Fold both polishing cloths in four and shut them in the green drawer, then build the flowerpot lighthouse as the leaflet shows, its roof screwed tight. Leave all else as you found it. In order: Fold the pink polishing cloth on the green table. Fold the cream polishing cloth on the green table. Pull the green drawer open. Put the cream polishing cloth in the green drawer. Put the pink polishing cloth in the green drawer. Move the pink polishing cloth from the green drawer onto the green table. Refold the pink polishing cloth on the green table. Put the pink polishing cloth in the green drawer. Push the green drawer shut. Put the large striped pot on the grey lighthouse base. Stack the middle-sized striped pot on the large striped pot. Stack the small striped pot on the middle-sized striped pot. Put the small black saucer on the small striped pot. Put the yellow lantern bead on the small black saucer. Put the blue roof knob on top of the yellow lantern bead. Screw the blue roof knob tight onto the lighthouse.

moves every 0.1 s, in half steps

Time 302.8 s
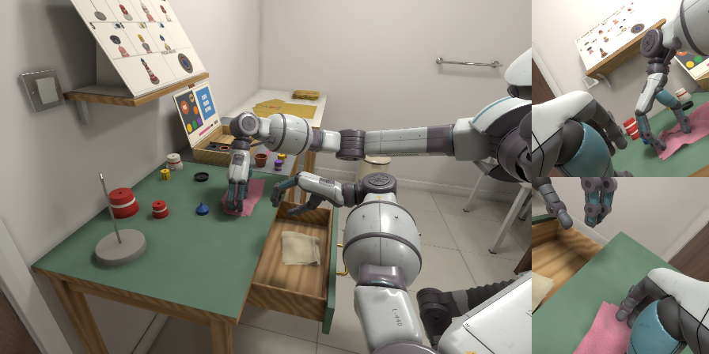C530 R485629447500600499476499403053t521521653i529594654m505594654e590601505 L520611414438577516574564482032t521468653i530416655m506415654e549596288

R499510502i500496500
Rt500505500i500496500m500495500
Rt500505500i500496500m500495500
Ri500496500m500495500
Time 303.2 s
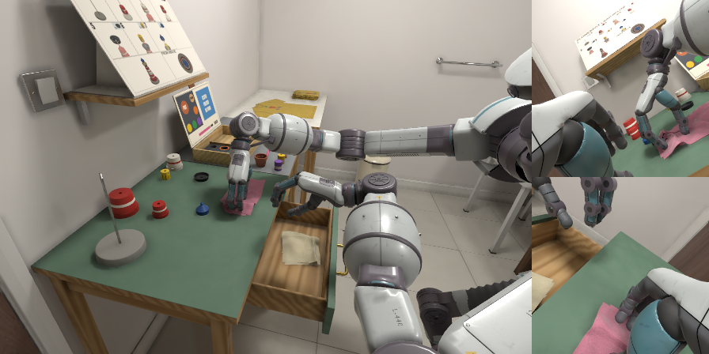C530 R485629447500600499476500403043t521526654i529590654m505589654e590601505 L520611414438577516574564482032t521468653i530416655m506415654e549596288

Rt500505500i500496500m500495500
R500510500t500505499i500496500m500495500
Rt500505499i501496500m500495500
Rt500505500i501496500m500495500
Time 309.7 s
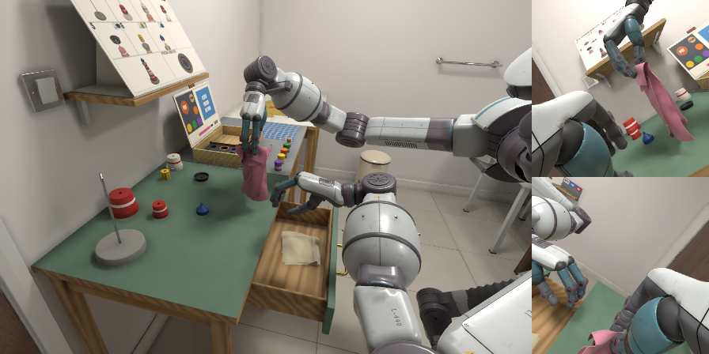C530 R495581448496598480476480405000t521548654i530567656m505563655e592588513 L520611414438577516574564482032t521468653i530416655m506415654e549596288

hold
Re504492507
Re509474518
Re515460527
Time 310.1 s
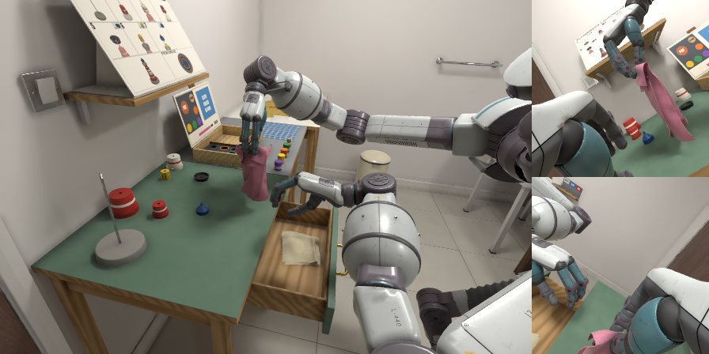C530 R495581448496598480476480405000t521548654i530567656m505563655e593586515 L520611414438577516574564482032t521468653i530416655m506415654e549596288

R500498502e518452530
Re518452529
Re517452527
Re516452523
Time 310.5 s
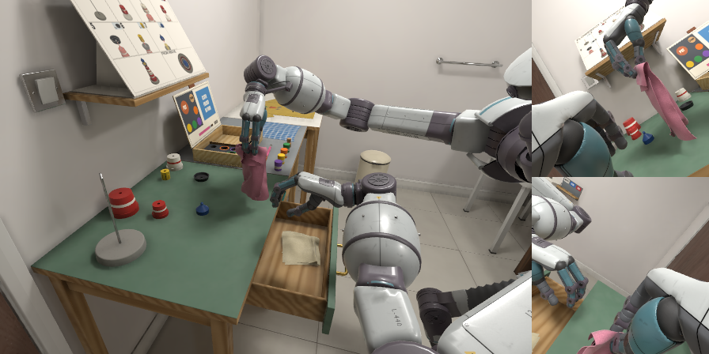C530 R495580448496598481476480405000t521548654i530567656m505563655e596575521 L520611414438577516574564482032t521468653i530416655m506415654e549596288

R500500502e513460517
Re509478510
hold
hold
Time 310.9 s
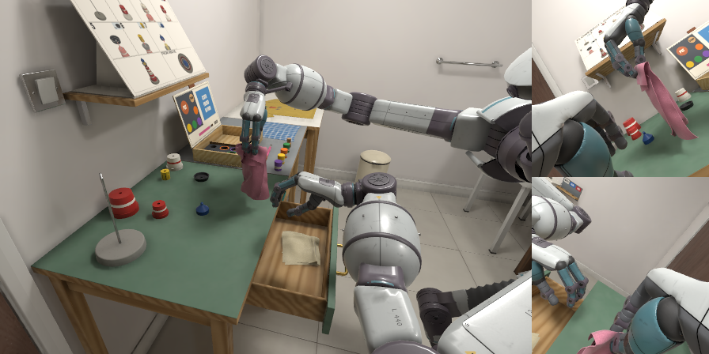C530 R495580448495598480476480405000t521548654i530567656m505563655e598570523 L520611414438577516574564482032t521468653i530416655m506415654e549596288

hold
hold
hold
hold
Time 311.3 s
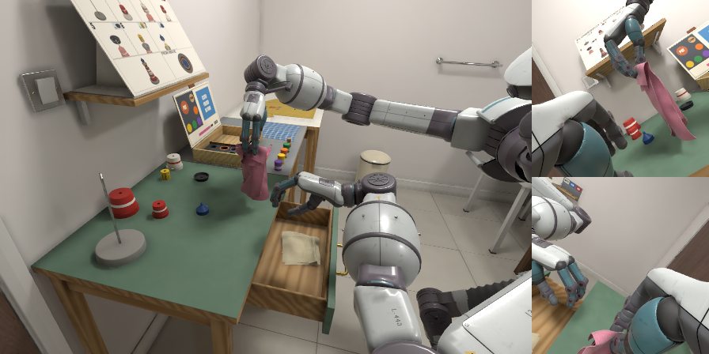C530 R495580448495598480476480405000t521548654i530567656m505563655e598570523 L520611414438577516574564482032t521468653i530416655m506415654e549596288

hold
hold
hold
R510498475498500500500 L520506497502500510500i500501500m500501500
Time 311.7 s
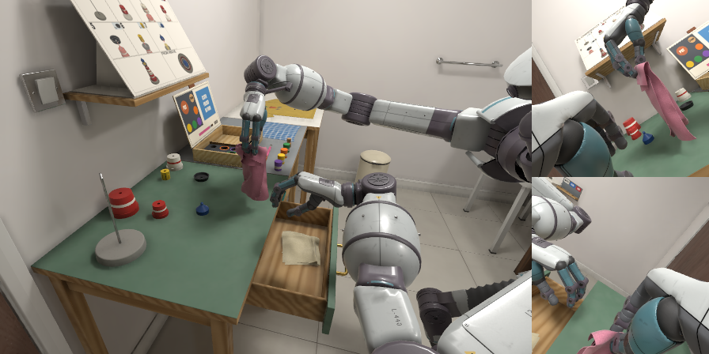C530 R495580448495598480476480405000t521548654i530567656m505563655e598570523 L520611414437576516574565482032t521468653i530416655m506415654e549596288

R520498449 L542512495504500517500t500498500i500502500
R528496431498500500500 L564518492505500526500t501494499i500504499m500502499e508538508
R532494422 L576520489506500533500t500499500i500501500m500501500e510542514
R533496419496500501500e497500497 L580524490509500535500i500499500e520562515
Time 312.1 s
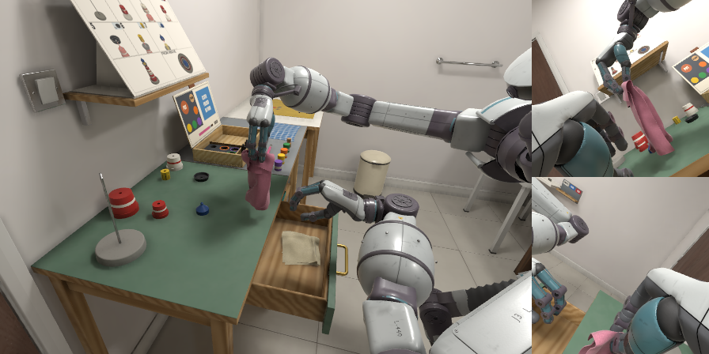C530 R501580433495598479476478405000t521548654i530567656m505563655e597571522 L534614412423561519559579485027t522465653i530418654m506417654e551603289

R531496420 L580524492509500535500e536588511
R531496418496500501500 L582524491509500535500e555608505
R531500412496500501500 L582526489509498535500e568612499
R529504404496500501500 L578528488509498537500e577608493
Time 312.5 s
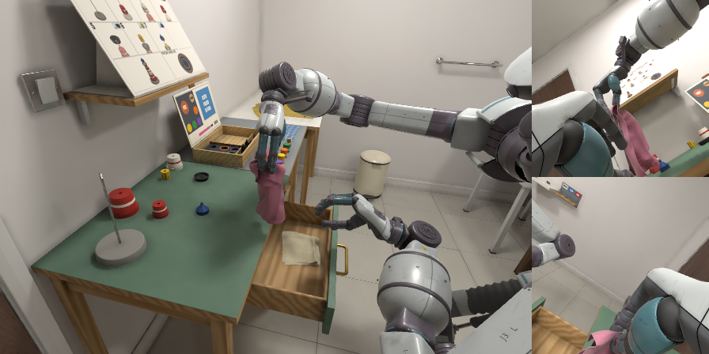C530 R508579414494597477476476406000t521548654i530567656m505563655e595571520 L550618410410538522537592491029t521467653i530416655m506417654e561624290

R527508396496500501500 L578534490509500537500e585600484
R526510392496500501500 L576542489509500537500e592592479
R526510392496500501500 L574550489509500537500e578570484
R526512392 L574560489509500537500e575560485
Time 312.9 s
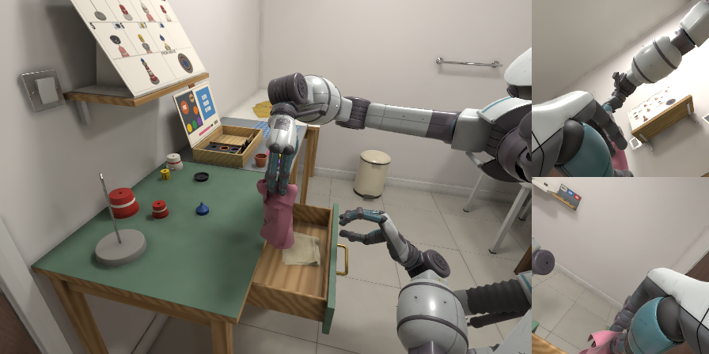C530 R514581391494597475476474406000t521548654i530567656m505563655e589571513 L566626408404512524511599497029t521467653i530416655m506417654e579643287

R524512393496500501500 L569570488509500535500e571554488
R522518393 L561582489508500533500e574552489
R516524395 L551592489506500531500e569546495
R503536400 L531600490504500524500e567542495
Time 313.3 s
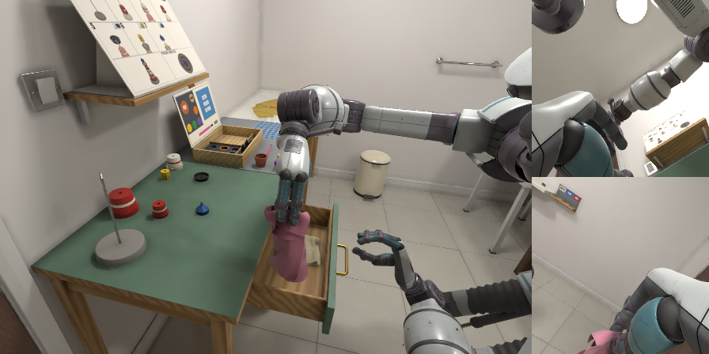C530 R518586368494596474476473407000t521548654i530567656m505563655e581571502 L579642405404487524488599503029t521467653i530416655m506417654e594653285

R491550407 L509600494503500514500t500499500i500501500m500502500e558536500
R486564429498500500500 L487574499501500506500m500501500e531522507
R489568457 L476542504t500495499i500504499m500502499
R499568494 L481518507500500500500t500501500i499500500m501500500
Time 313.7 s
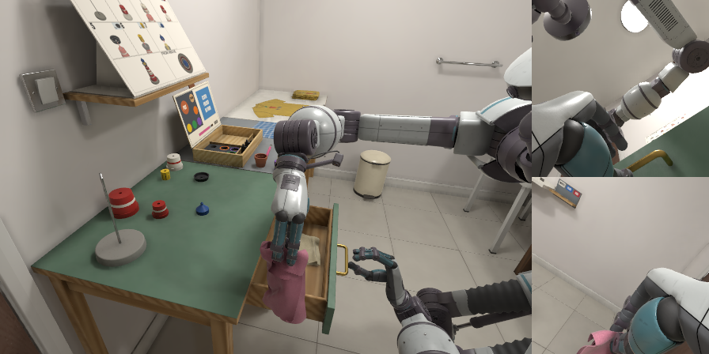C530 R515599354494596474476473407000t521548654i530567656m505563655e575577492 L576656405405482524483598504025t522464653i530419654m506419654e601658286

R506560523499500502500 Lt500497500i500502500m500501500
R512540548497500503500 Lt500502501i500499501m500500501
R515520560e537518555 Lt500499500i500501500
R515514566e537510555 Lt500501500
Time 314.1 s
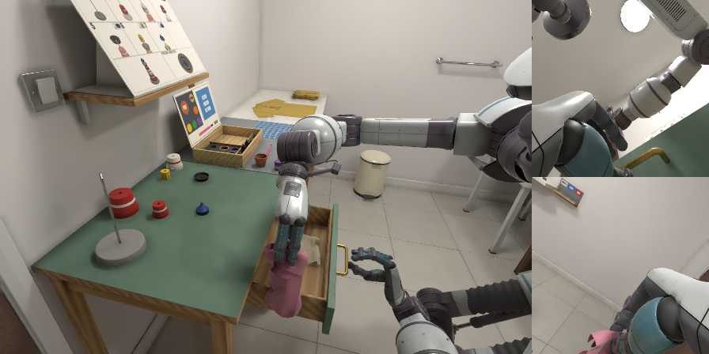C530 R518607365492596472477471407000t521548654i530567656m505563655e581584499 L576656406405482524483598504025t521465653i530419655m506419655e601658286

R516518562498500499500e538516550
R514526554
R512532548498500500500
R511540543
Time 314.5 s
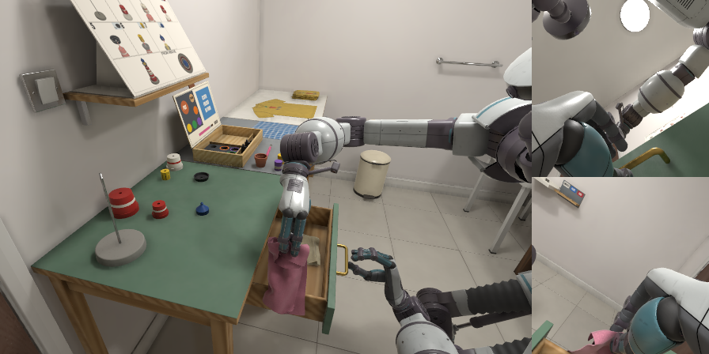C530 R521613376492595471476469408000t521548654i530567656m505563655e589588509 L576656406405483524483598504026t521465653i530419654m506419655e601659286

R510544539
R509546535500498498500
R509548535e531524523
R508548533e531520525
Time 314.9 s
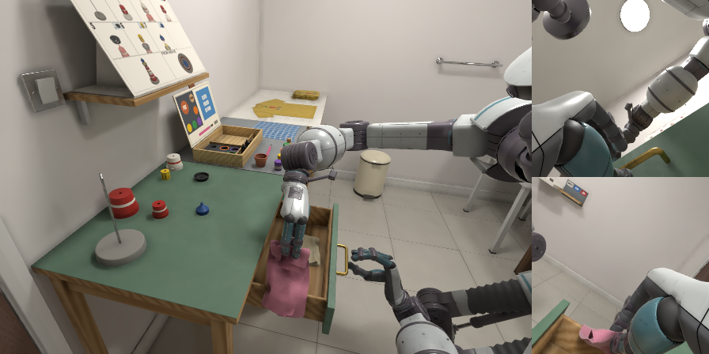C530 R523623384493595470477469408000t521548654i530567656m505563655e595594515 L576656406405482524483598504026t521465653i530419654m506419655e601658286

R508546533500500500500e531522523
R510548532e530524521
R508544533e530520519
R508540533e530518519
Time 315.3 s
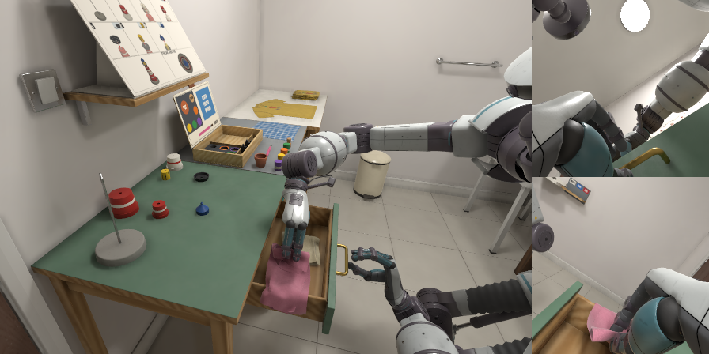C530 R525633391493595470477469408000t521548654i530567656m505563655e602599519 L576656406405482524483598504026t521465653i530419654m506419655e601658286

R508536533e528516520
R509536535e528516520
R509534535e530514519
R508530533e527512516
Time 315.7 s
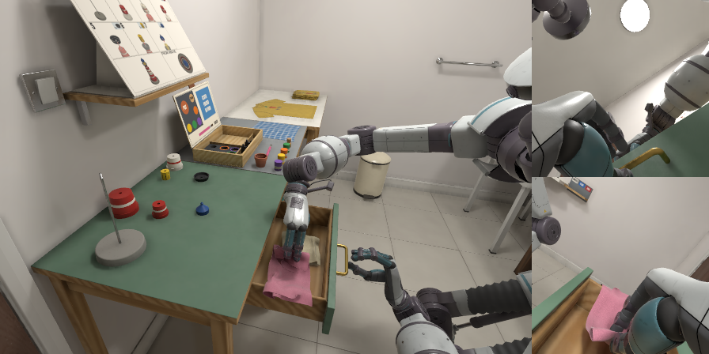C530 R526640399492595470477469408000t521548654i530567656m505563655e608602523 L576656406405482524483598504026t521465653i530419654m506419655e601659286

R507526527500500500500e524510514
R504516517
hold
hold
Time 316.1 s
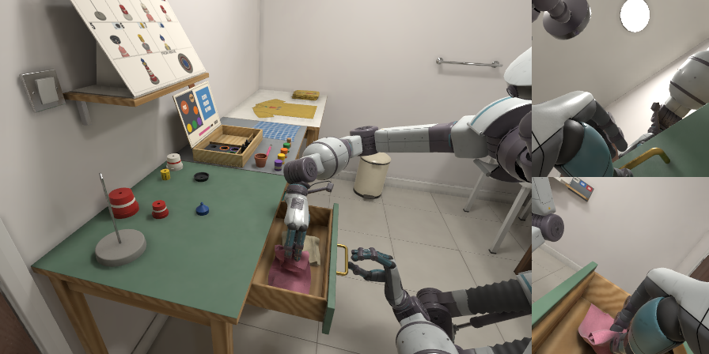C530 R527643402492595470477469408000t521548654i530567656m505563655e611604525 L576656406405482524483598504026t521465653i530419654m506419655e601658286

R500500498
hold
hold
R495498481494500501500
R490498459488500503500
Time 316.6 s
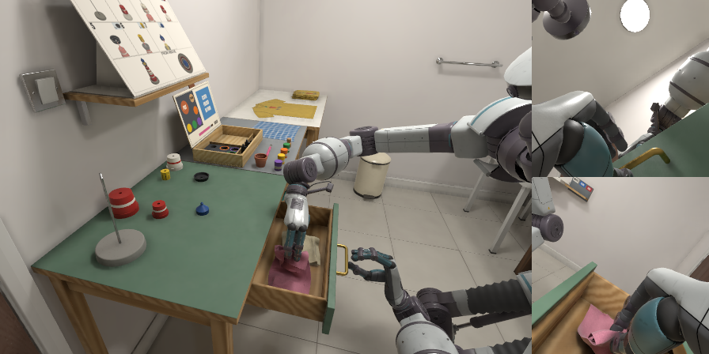C530 R527643400492595469477468408000t521548654i530567656m505563655e611605524 L576656406405482524483598504026t521465653i530419654m506419655e601658286

R487500448486500503500
R485500448486500503500e485526473
R485504450486500503500e485524473
R488506453488500503500
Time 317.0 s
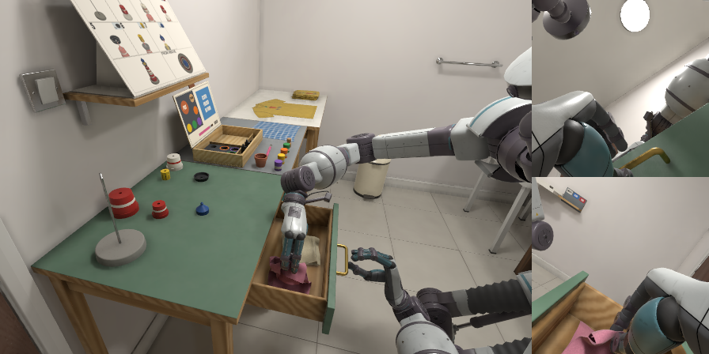C530 R524643389490591459478458412000t521548654i530567656m505563655e607610518 L576656406405482524483598504026t521465653i530419654m506419655e601658286

R489508457490500502500
R491506463492500502500
R494504477
hold
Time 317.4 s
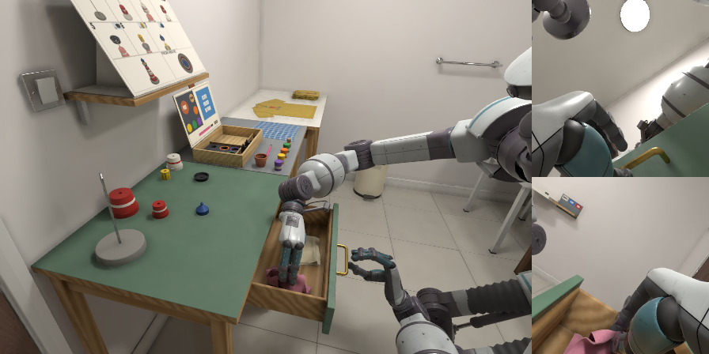C530 R522644381489588455479453414000t521548654i530567656m505563655e605615513 L576656406405483524483598504026t521465653i530419654m506419655e601658286

hold
hold
hold
R501512504502502500500
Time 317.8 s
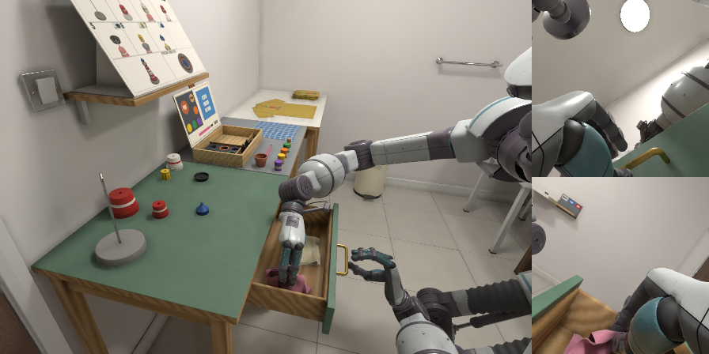C530 R522644381489588455479453414000t521548654i530567656m505563655e605615513 L576656406405482524483598504026t521465653i530419654m506419655e601658286

R502524508506502500500
R503528512508500500500
R504524516508500498500
R505522519508500498500
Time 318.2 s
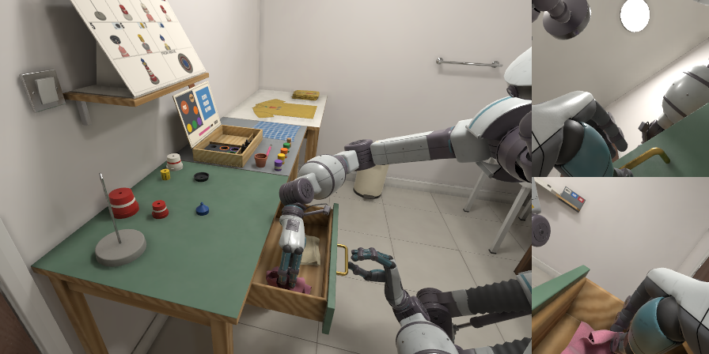C530 R522649383489591459478458412000t521548654i530567656m505563655e606615514 L576656406405482524483598504026t521465653i530419654m506419655e601658286

R505520521508500498500e503486512
R505520519508500498500
R504516517508500498500
R505512511
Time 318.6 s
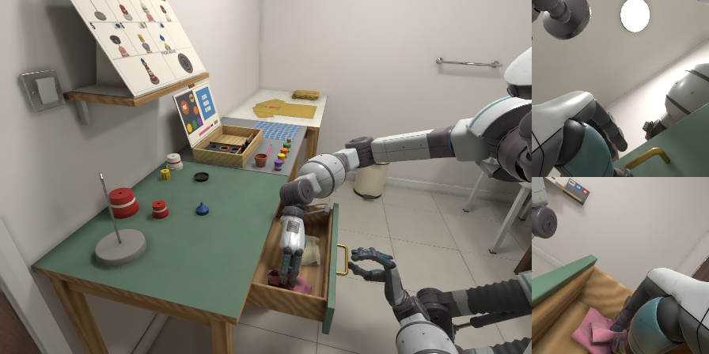C530 R523654388491593464477463410000t521548654i530567656m505563655e606613516 L576656406405482524483598504026t521465653i530419654m506419655e601658286

hold
hold
hold
R500474500502500500500
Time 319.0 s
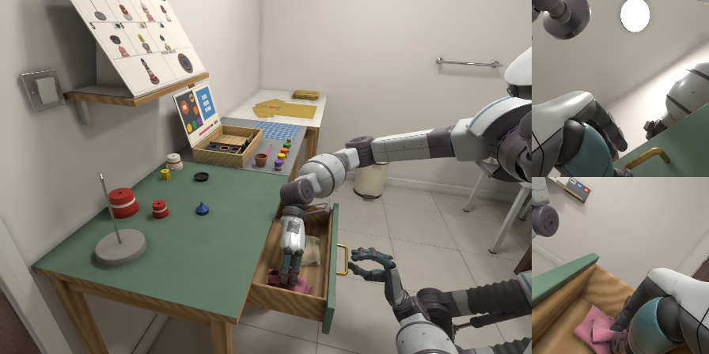C530 R524654388491593465477464410000t521548654i530567656m505563655e606612516 L576656406405482524483598504026t521465653i530419654m506419655e601658286

R500448502504500499500
R499428504506500499500
R501424504506500499500e480450509
R499420504506500499500e480446509
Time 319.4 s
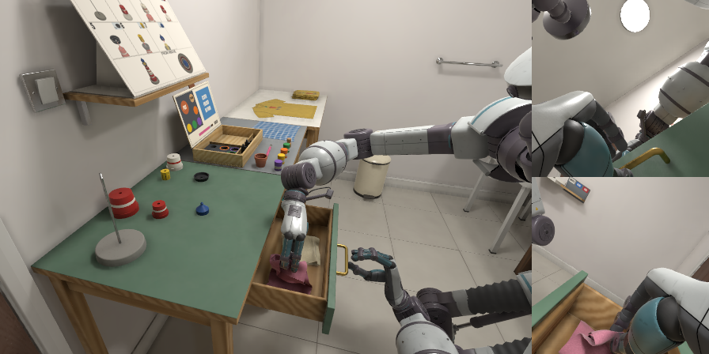C530 R524638389491595469477467408000t521548654i530567656m505563655e603604518 L576656406405482524483598504026t521465653i530419654m506419655e601658286

R500420508505498497500e482448509
R502408514505498497500e486444512
R503398520506500499500e489440513
R504390524506500499500e491434515
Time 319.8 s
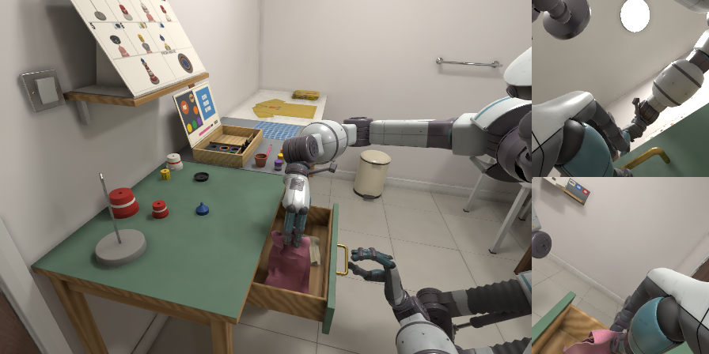C530 R524618393493596472477471407000t521548654i530567656m505563655e600592520 L576656406405482524483598504026t521465653i530419654m506419655e601658286

R505392528506500499500e496438516
R502392531506500499500e497438513
R499396535505500497500e497440511
R490404548505500497500e501444512
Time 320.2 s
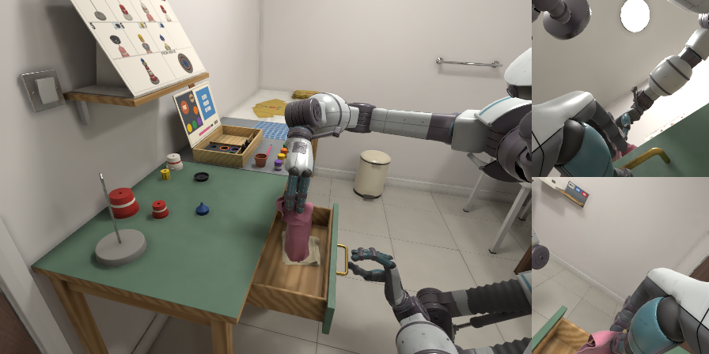C530 R525595400494597476476476406000t521548654i530567656m505563655e599579523 L576656406405482524483598504026t521465653i530419654m506419655e601658286

R477416564506500499500e502454510
R464430577e507464511
R456450586503500497500e506474509
R445468591e506482507
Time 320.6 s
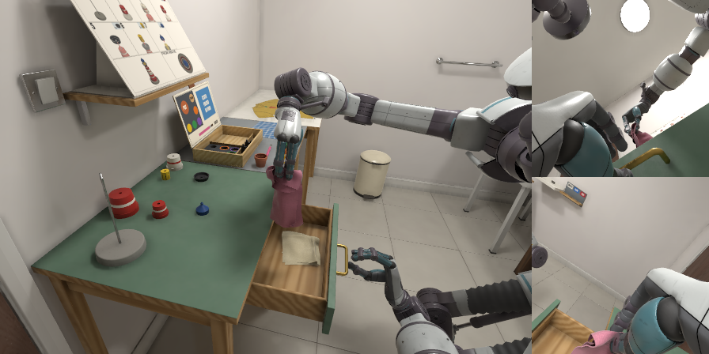C530 R517582417495598479476478405000t521548654i530567656m505563655e601571526 L576656406405482524483598504026t521465653i530419654m506419655e601659286

R436484591502500500500
R432498590
R431506586
R430514572e484500486
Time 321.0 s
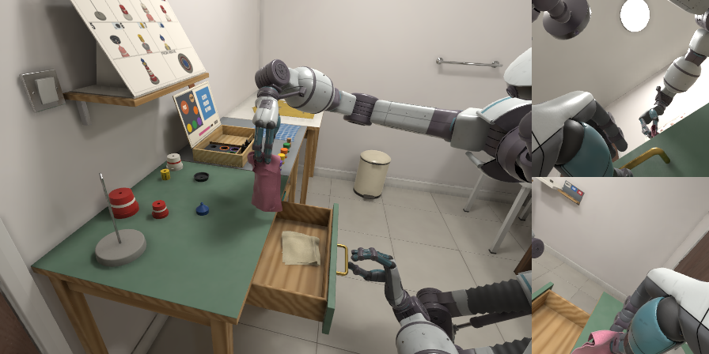C530 R503581436495598479476478405000t521548654i530567656m505563655e600571525 L576656406405483524483598504026t521465653i530419654m506419655e601659286

R432522548498500500500e478502479
R447532501495500503500
R464540456493500504500
R475546428491500504500
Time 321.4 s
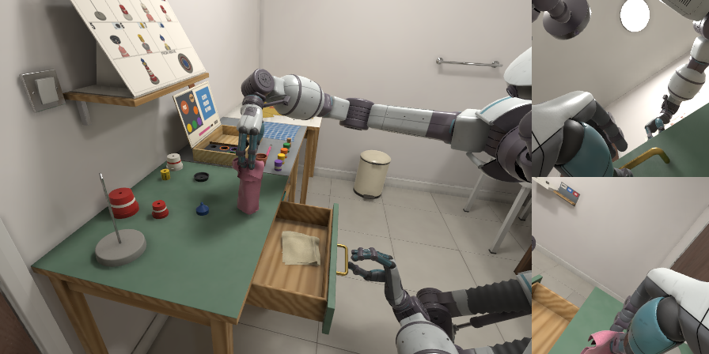C530 R492588434494596474477473406000t521548654i530567656m505563655e595574520 L576656406405482524483598504026t521465653i530419654m506419655e601658286

R480546421488500503500e480538472
R480546422486502503500e483538473
R481546424487502505500e482542471
R484546428487500505500e484544469
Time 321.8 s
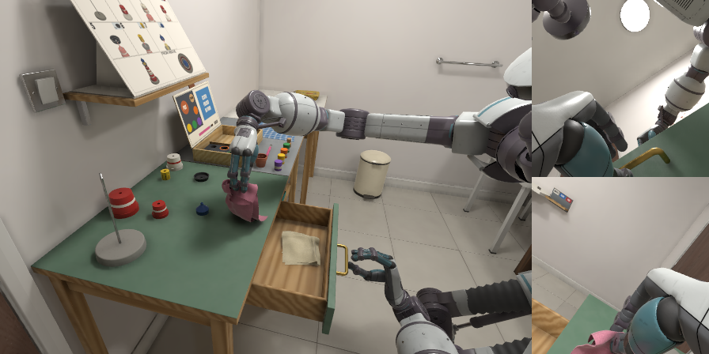C530 R488597417492593465477464409000t521548654i530567656m505563655e591582513 L576656406405483524483598504026t521465653i530419654m506419655e601659286

R484546430486500503500
R483546434486500503500
R486550436488500503500
R486548436489500505500e489544466
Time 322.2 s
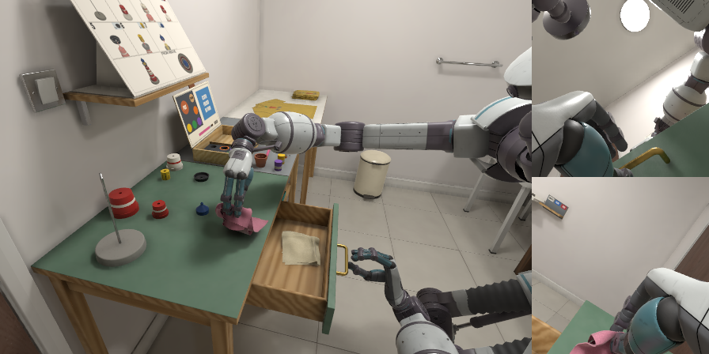C530 R484608403490590457478456413000t521548654i530567656m505563655e587592505 L576656406405483524483598504026t521465653i530419654m506419655e601658286

R484544438487502505500e489542466
R486538444488502503500e489536466
R489532449492500502500
R488522452495500503500
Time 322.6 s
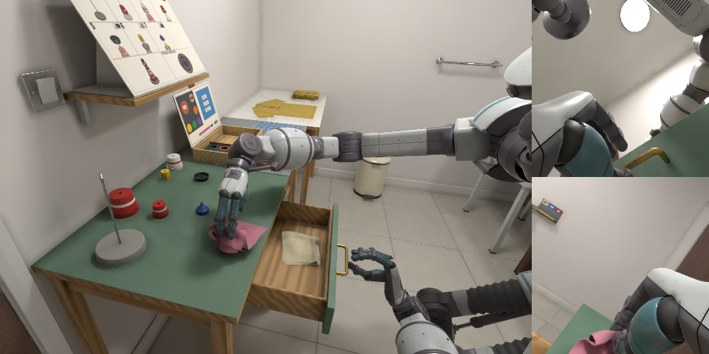C530 R481615390488586451479449416000t521548654i530567656m505563655e585600498 L576656406405482524483598504026t521465653i530419654m506419655e601658286

R489522455
R493522473502500500500
R499526490512500497500
R501524504521500495500e488464503
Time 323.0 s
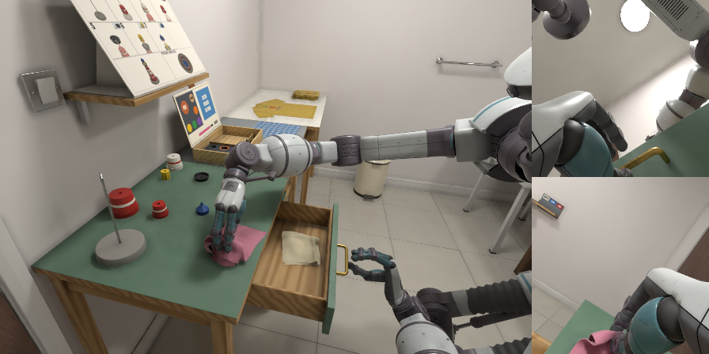C530 R480621386489589455478454414000t521548654i530567656m505563655e582602493 L576656406405482524483598504026t521465653i530419654m506419655e601658286

R502522510529500493500e482446503
R502522514535500491500e479438497
R503522512537500493500
R502518510539500492500
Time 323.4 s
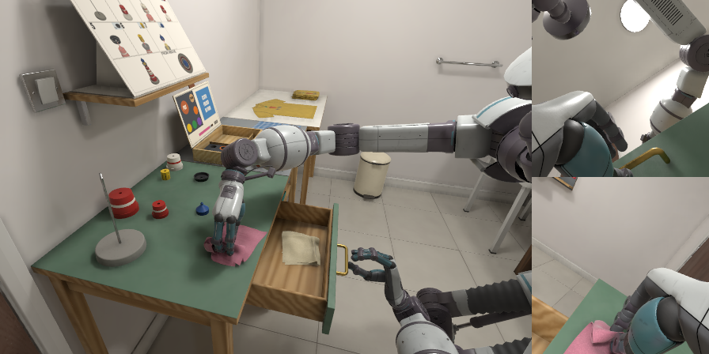C530 R481626389495598479477478405000t521548654i530567656m505563655e578590492 L576656406405482524483598504026t521465653i530419654m506419655e601658286

R501514506537500491500
R500510502529500493500
R500508500521500495500
R499506502512500497500
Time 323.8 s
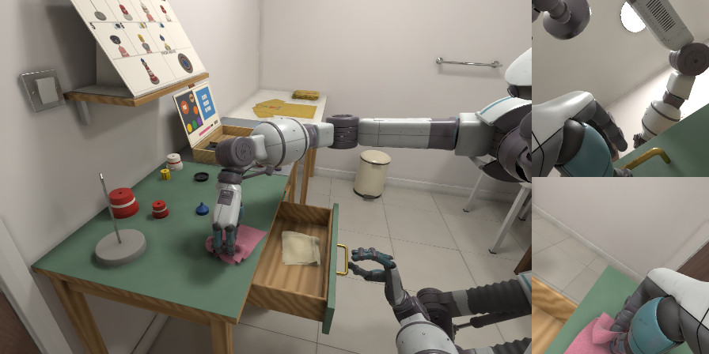C530 R481627390499600498476498403000t521548654i530567656m505563655e573580487 L576656405405482524483598504026t521465653i530419654m506419655e601658286

hold
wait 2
R500506500
Rt501516495i499490496m501495498
R500506498t501506497i500499498m500504499
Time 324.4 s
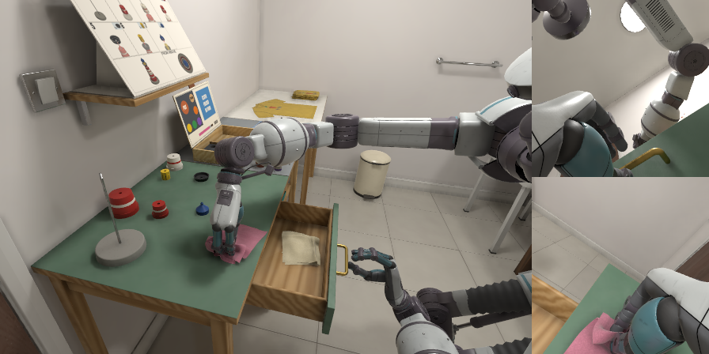C530 R481627390499600498476498403000t521548654i530567655m505563655e573580486 L576656406405482524483598504026t521465653i530419654m506419655e601658286

R499506494t500486500i500519502m500520501
R496506493t500477500i500523500m500535502
R498504492500500500500t500474500i500527499m501529500
R498500492t500480499i500521497m501521498
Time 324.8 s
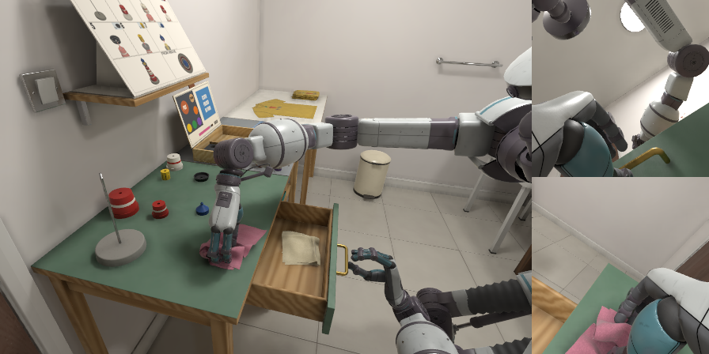C530 R481628389500600499476498403045t521527654i530592655m506594655e572580485 L576656406405482524483598504026t521465653i530419654m506419655e601658286

R498500490t500488499i500511499m501512497
R498500490t500493499i500502500m500504499
R498500492t500498500m500498501
R499500494i500497500m500495501
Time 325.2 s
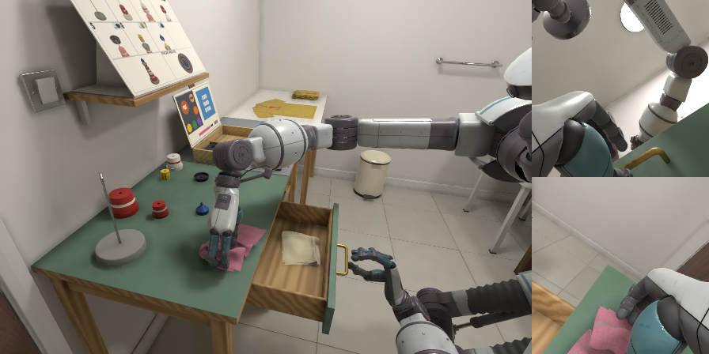C530 R480628387500600498476498403059t521519653i530597654m506599654e571580483 L576656406405482524483598504026t521465653i530419654m506419655e601658286

R499498494t500506500i500499500m500501500
R498500492t500510500i500498500m500502500
R498500492t500510499i500497500m500502500
R498500492t500496500i500499500m500497500
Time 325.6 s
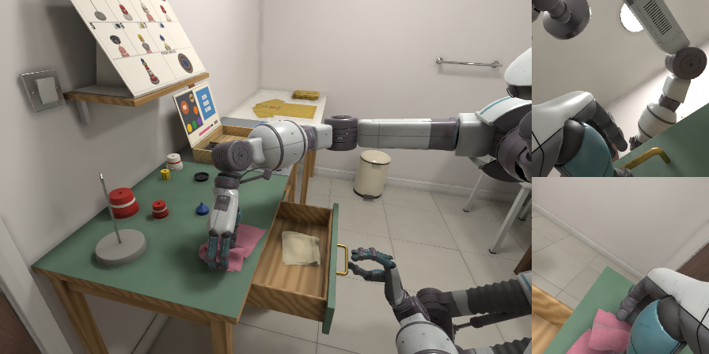C530 R480628385500600498476498403049t521528653i530595654m506600654e571580482 L576656406405482524483598504026t521465653i530419654m506419655e601658286

R498500492i500501500
R498502492
R498504492
R498504492t500499500
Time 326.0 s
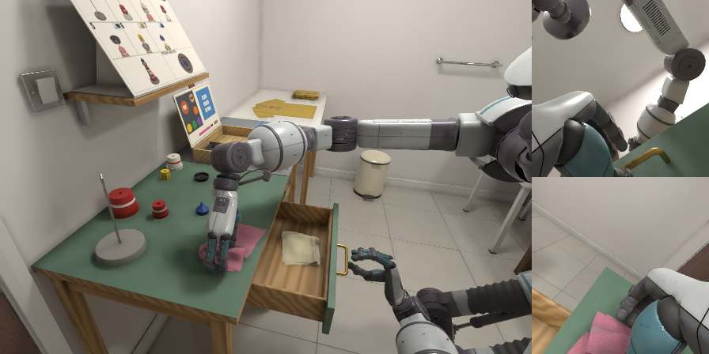C530 R480628384500600498476498403056t521520653i530596654m506597654e570580481 L576656406405482524483598504026t521465653i530419654m506419655e601658286

R498504492
R498504492
R499506494
R499506496
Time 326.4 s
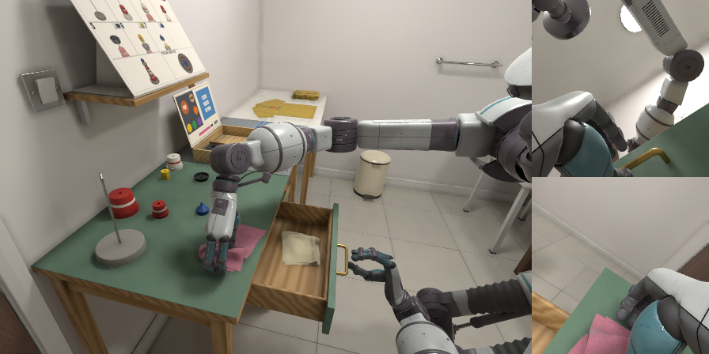C530 R479629382500600499476499403058t521518653i530596654m506597654e570580479 L576656406405482524483598504026t521465653i530419654m506419655e601658286

Rt500502500
hold
hold
R500480502500500500500t500504500i500498500m500497500
R501460506m500499500
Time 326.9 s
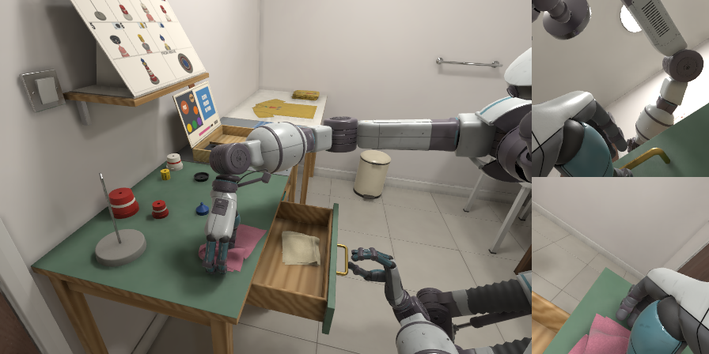C530 R479628382500600499476499403056t521519653i530596654m506596654e570580479 L576656406405483524483598504026t521465653i530419654m506419655e601658286

R506456525500500500500t500501500i500499500
R514472546t500501500i500499500m499500500
R514484563t500505500i500497500m500498500e521492550 L500500500
R515496566t500501500i500499500m500500501e524496552
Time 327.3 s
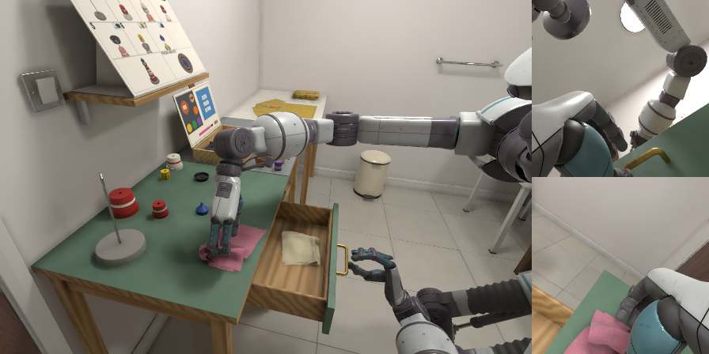C530 R482621391499600499476499403052t521522653i530594654m506595654e572577487 L576656406405482524483598504026t521465653i530419654m506419655e601658286

R514506562t500504500i500497500m500499500e525504547
R513516552t500498500i500501500e523508540
R508528533e514512523
R503536512e505520505
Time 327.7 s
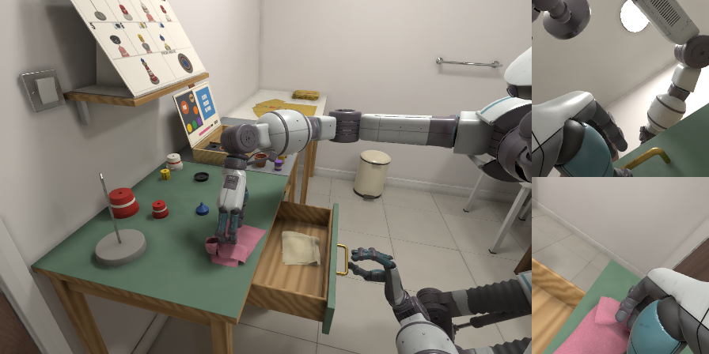C530 R484624402499600499476499403050t521523653i530593654m506594654e577578495 L576656406405482524483598504026t521465653i530419654m506419655e601658286

R499534494
R497524488
R498512492
hold
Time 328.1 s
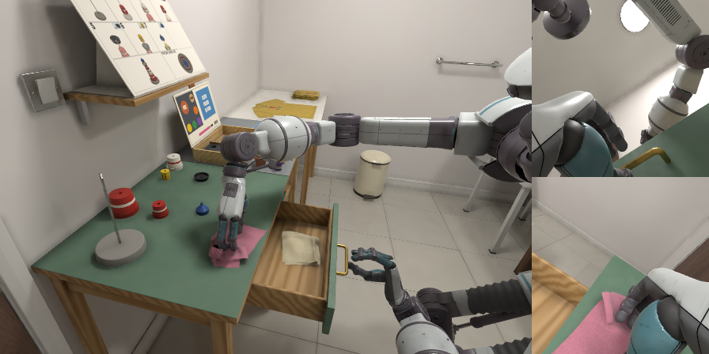C530 R484628401500600499476499403050t521522653i530592654m506594654e577581494 L576656405405482524483598504026t521465653i530419654m506419655e601658286

Ri500503501
Rm500501501
Ri500504501
hold
R500508500i501505501
R500510500
hold
Ri500505500
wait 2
Rm500500499
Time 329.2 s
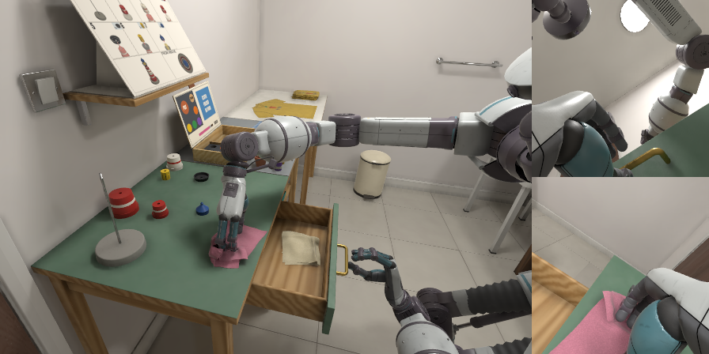C530 R484628401500600498476498403052t521522653i530594654m506594654e577582494 L576656406405482524483598504026t521465653i530419654m506419655e601658286

Ri501505501
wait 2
Ri500504501
hold
Rt500503500i500498500m500497500
Rt500505500i500495500m500496501
Ri500494500
Rt500504500m500496500
